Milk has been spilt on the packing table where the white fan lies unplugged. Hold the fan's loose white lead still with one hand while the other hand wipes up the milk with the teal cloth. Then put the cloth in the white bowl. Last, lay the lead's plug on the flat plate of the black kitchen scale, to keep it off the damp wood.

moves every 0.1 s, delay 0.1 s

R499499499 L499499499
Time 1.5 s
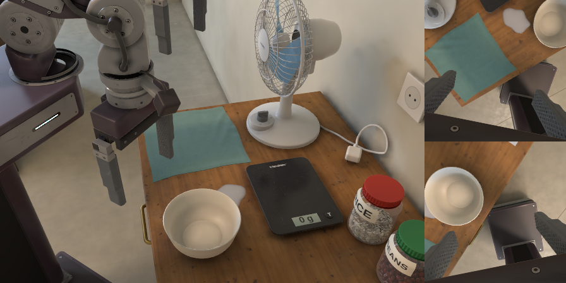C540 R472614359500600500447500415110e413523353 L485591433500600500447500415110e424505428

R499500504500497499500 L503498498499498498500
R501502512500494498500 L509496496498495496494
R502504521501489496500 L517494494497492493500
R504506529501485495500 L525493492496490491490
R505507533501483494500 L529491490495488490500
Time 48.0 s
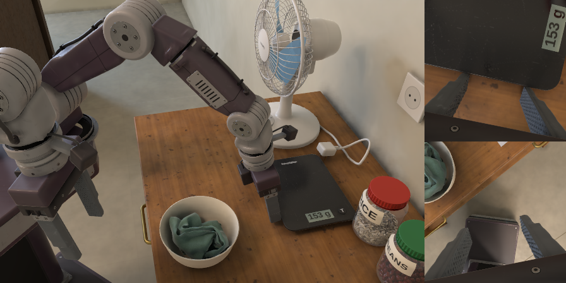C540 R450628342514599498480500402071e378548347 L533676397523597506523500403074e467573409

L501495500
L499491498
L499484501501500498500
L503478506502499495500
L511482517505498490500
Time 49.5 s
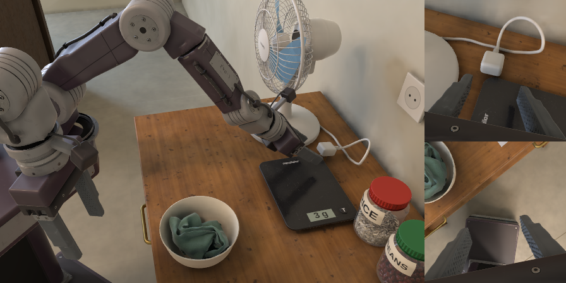C540 R450628342514599498480500402071e378548347 L564666435570566527532505405065e471574420

L515501512499504492500
L507500506
L502498502500501498500
hold
hold
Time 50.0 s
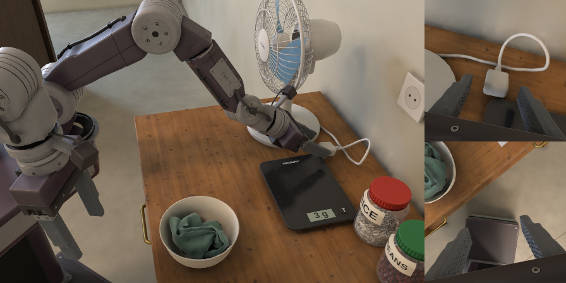C540 R450628342514599498480500402071e378548347 L569667439577559523528500404065e474579425

hold
L503502502500498502500
L508505503499497505497
L511508503498497506500
L513509503497497506500
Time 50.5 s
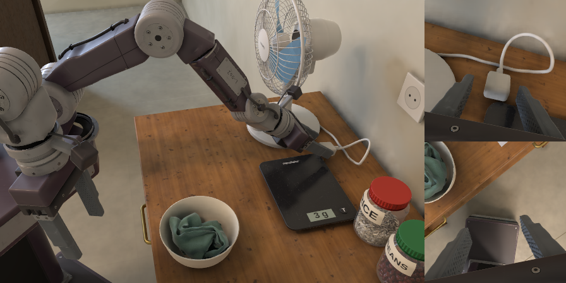C540 R450628342514599497480500402071e378548347 L571668440575562525530501405062e475580425

L511509503498497504500
L508507502499498503500
L505505502
L503503501499500501500
L501501500
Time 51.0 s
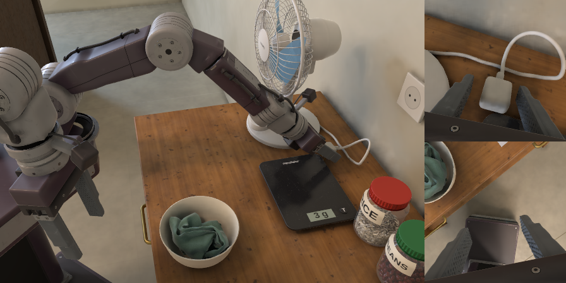C540 R450628342514599497480500402071e378548347 L577673442569568526534501406062e479587425

L500499500
hold
L499499500500500500484
hold
hold
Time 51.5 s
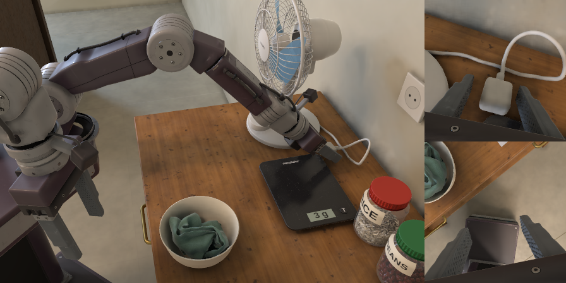C540 R450628342514599497480500402071e378548347 L578674442568568525534500406062e480588426

hold
L499498499500500500460
L499498499500500500460
L498498499500500499490
L498498500500500499490
